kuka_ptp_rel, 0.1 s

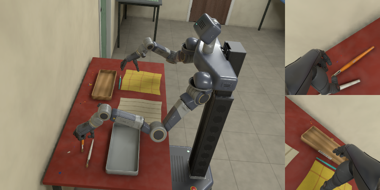R joints 69 61 -66 114 50 -90 27, 471 -291 173, 0 0 -100, 100 0 0, 96, tips 15 -12 123, 21 106 124, 4 106 125, -13 107 122, -28 104 102. L joints 26 51 -27 60 18 -70 6, 675 315 67, 0 0 -100, -99 -13 0, 20, tips 17 -22 107, 17 -71 108, 6 -44 74, -10 -40 66, -21 -39 60. Torso joints 530. Base. Camera 399 1295 1135, -2 -80 -60, -100 -4 8

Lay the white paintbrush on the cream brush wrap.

L: PTP_REL {A1 2.39, A2 -0.94, A3 0.58, A4 0.16, A5 2.06, A6 0.48, A7 -4.48}
L: GRIP(20.5)
